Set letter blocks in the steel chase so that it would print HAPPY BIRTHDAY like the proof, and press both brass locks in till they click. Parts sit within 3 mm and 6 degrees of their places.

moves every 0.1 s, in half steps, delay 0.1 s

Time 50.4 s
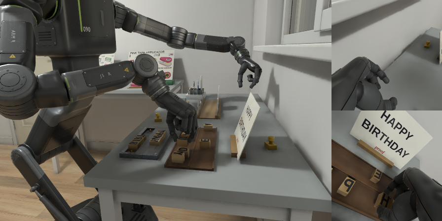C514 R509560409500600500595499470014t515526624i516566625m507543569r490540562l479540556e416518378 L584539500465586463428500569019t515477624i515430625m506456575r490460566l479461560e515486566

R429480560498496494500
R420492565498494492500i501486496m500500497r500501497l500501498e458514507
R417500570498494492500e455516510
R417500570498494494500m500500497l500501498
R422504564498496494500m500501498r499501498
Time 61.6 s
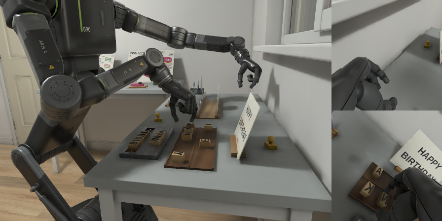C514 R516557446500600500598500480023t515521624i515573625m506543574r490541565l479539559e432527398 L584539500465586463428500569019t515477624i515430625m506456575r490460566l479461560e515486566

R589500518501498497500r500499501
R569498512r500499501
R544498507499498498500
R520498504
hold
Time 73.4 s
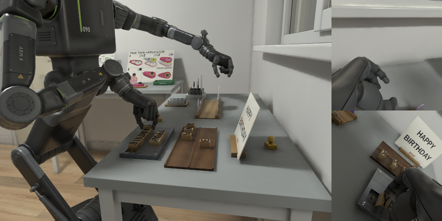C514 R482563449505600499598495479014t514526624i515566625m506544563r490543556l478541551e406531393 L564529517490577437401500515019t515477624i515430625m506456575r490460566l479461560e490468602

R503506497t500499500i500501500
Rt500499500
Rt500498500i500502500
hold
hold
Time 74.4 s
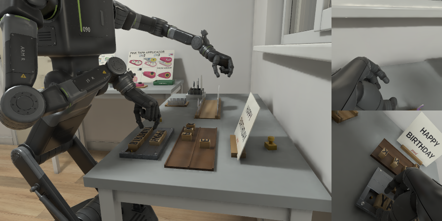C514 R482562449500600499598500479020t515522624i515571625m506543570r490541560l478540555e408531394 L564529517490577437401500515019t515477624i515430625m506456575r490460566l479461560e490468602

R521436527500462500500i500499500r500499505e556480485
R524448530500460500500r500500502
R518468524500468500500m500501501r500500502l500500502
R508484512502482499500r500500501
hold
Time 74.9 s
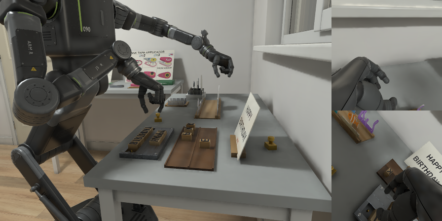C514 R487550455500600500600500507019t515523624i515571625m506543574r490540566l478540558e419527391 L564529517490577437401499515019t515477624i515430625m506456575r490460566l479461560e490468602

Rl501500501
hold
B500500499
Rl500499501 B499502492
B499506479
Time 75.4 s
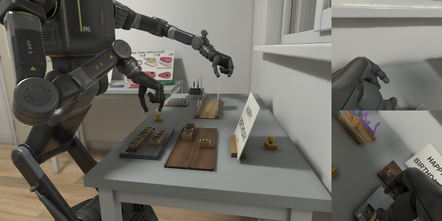C514 R487549455500600500600500507020t515523624i515571625m506544574r490540566l479540559e419527391 L564529517490577437401499516019t515477624i515430625m506456575r490460566l479461560e490468602

B498510465
B497514451
B496517440
B496520431
B496522427
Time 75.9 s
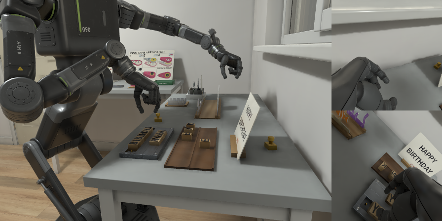C514 R482549451500600500600500491020t515523624i515571625m506544574r490540566l479539560e407527397 L569529499479577439405499532019t515477624i515430625m506456575r490460566l479461560e507468596

B496522425
B497521427
B497519431
B497517441
B497514452
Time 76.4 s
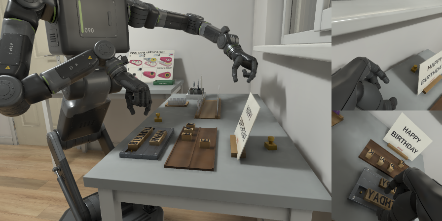C514 R474549446500600500594500465020t515523624i515571625m506544574r490540566l479539560e388527414 L571529470464577447417499555019t515477624i515430625m506456575r490460566l479461560e537468579

B498510464
B498506479
hold
hold
hold
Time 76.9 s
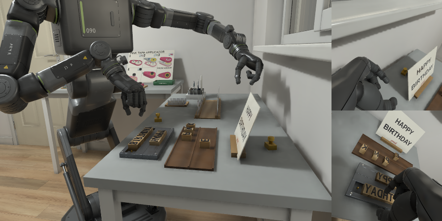C514 R471549445501600500590500457020t515523624i515571625m506544574r490540566l479539560e381527422 L569529460460577450422499563019t515477624i515430625m506456575r490460566l479461560e548468570

hold
hold
hold
hold
hold
R505500515500492500500 L508516491498500501500
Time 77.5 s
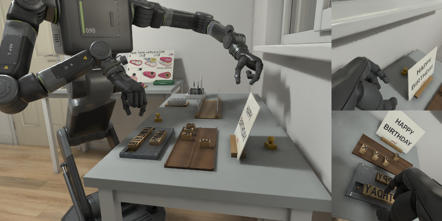C514 R471549445500600500590500457020t515523624i515571625m506544574r490540566l479539560e381527422 L569529460460577450422499562019t515477624i515430625m506456575r490460566l479461560e548468570

R513504536500484500500 L522536483497500503500
R525508559500476500500 L540556473493500504500
R530508575500468500500 L552566465491498505500
R533510586500464500500 L547580469493498504500
R534510590500462500500 L531582471495500504500
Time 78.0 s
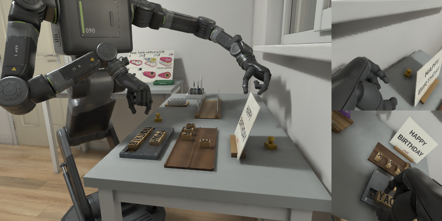C514 R476551456500600500596500472020t515523624i515571625m506544574r490540566l479539560e387529425 L577540455457573447422500562019t515477624i515430625m506456575r490460566l479461560e549477562

R535510592500460500500e558504519 L511572463496500501500
R534510590502460499500e560500519 L496556447
R531510587502464499500e557500522 L487532433
R529508579502468499500 L486512427
R523504560502474499500 L486500427
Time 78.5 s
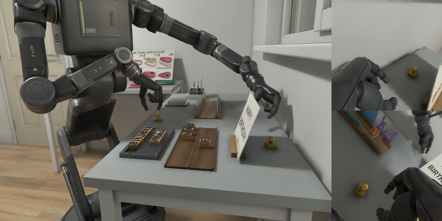C514 R486554480500600500600500507020t515523624i515571625m506544574r490540566l479539560e402530431 L580556443456570445422500562019t515477624i515430625m506456575r490460566l479461560e548493548

R515504541500482500500 L485500425
R506500519 L485500425
R500498506502496499500 L486500427
L487500439e499498442
L489500453e498496454
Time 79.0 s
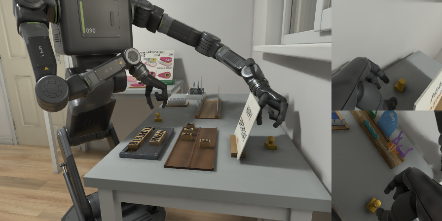C514 R489555489500600500598500521020t515523624i515571625m506544574r490540566l479539560e409529434 L577557424456571445422500562019t515477624i515430625m506456575r490460566l479461560e548495531

L495498476e499498475
L498498492e498502492
hold
hold
hold
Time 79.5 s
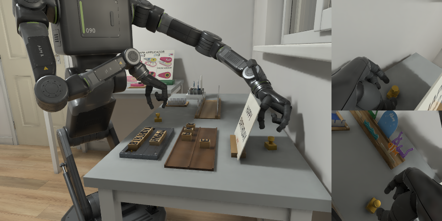C514 R489555489500600501598500521020t515523624i515571625m506544574r490540566l479539560e409529434 L576558417456571445422500562019t515477624i515430625m506456575r490460566l479461560e547495525

hold
hold
R496498501 L496496501
hold
hold
hold
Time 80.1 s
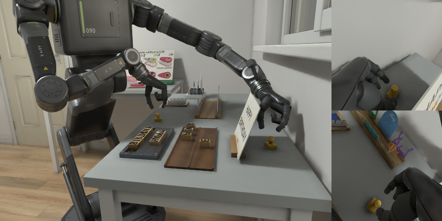C514 R489555489500600501598500521020t515523624i515571625m506544574r490540566l479539560e409529434 L575558417456571445422500562019t515477624i515430625m506456575r490460566l479461560e548495525

L498504492
L495512485
L491518478
L493518479500498500500t500498500i500502500
L492518482
L493512485t500494499i500506499m500500497r500499498l500500498
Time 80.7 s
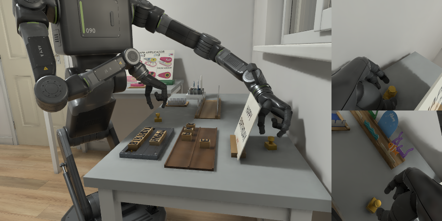C514 R489555489500600501598500521020t515523624i515571625m506544574r490540566l479539560e409529434 L575561413456571444422500562019t515477624i515430625m506456575r490460566l479461560e545498520

L495506491500500500500t500496500i500504500m500500499r500499500l500500499
Lt500492500i500508500m500500501
Lt500500501i500501500m500500501r500500501l500500501
L498498501t500494499i500506499m500500498r500500498l500500499
Lt500498500i500504500m500500501r500501500l500500501
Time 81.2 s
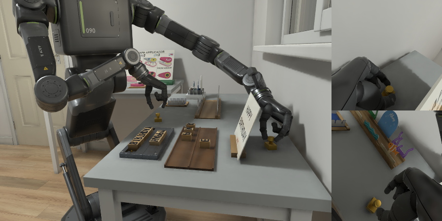C514 R489555489500600501598500521020t515523624i515571625m506544574r490540566l479539560e409529434 L574563411456571444421500562008t515469624i516437625m506457574r490459566l479461559e543500517

Lt500497500i500501500m500500501
Lt500499499i500501499l500500501
Lt500494498i501505498m500500497r500499498l501499498
Lt500493498i501507498r500500497
L498494501m500500497r500500497l501500497
L500482508m500500497r500500497l500500498
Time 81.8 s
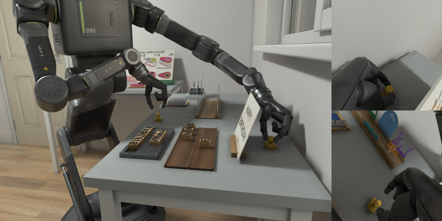C514 R489555489500600501598500521020t515523624i515571625m506544574r490540566l479539560e409529434 L574564411456571444421500562005t515468624i516439625m507457572r491460564l479460558e543500517

L505472522m500500497r500500497l500500498
L512476551t501493498m500500497r500500497l500500498
L515488575i501507498m500500497r500500497l501499498
L517496589
L517496587m500500497r499499498l500499498
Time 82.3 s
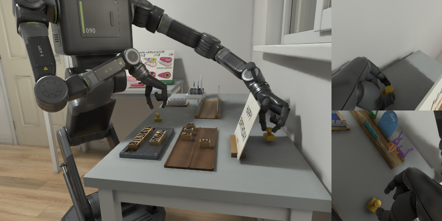C514 R489555489500600501598500521020t515523624i515571625m506544574r490540566l479539560e409529434 L577560423457571444421500561005t515467624i516439625m507456567r491460559l479460554e547497528

L517496587
L517496587m500500497r500499498l500500498
L510496587500506500500
L500498586501512502500m500499498r500499499l500499498e492494561
L470496570501528502500
